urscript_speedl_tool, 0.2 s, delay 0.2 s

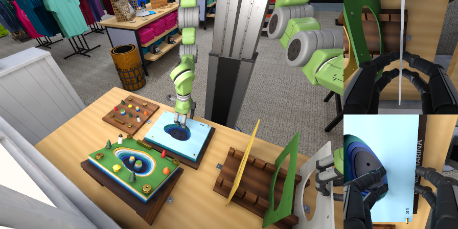R 10 570 508, 0 100 -1, 49 1 87, 46, tips 19 -31 146, 18 31 146, -18 31 146, -18 -31 146. L 345 424 135, 0 100 0, 84 0 -54, 2, tips 18 9 147, 18 -9 147, -18 -9 147, -18 9 147. Base. Camera 622, -7 71 70, 100 10 0

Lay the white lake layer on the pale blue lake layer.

speedl(in_tool([0.000, 0.000, 0.000, 0.00, 0.00, 0.00]), a=5) # right
rq_move(162) # right
set_thumb([0.000, -0.063, 0.015]) # right
set_index([0.002, 0.084, 0.020]) # right
set_middle([0.003, 0.086, 0.020]) # right
set_ring([0.003, -0.086, 0.021]) # right
speedl(in_tool([0.000, 0.000, 0.000, 0.00, 0.00, 0.00]), a=5) # left
rq_move(255) # left
set_thumb([0.000, -0.066, -0.045]) # left
set_index([0.000, 0.104, -0.064]) # left
set_middle([0.000, 0.104, -0.064]) # left
set_ring([0.000, -0.106, -0.061]) # left
set_base([0.000, 0.000, 0.00])
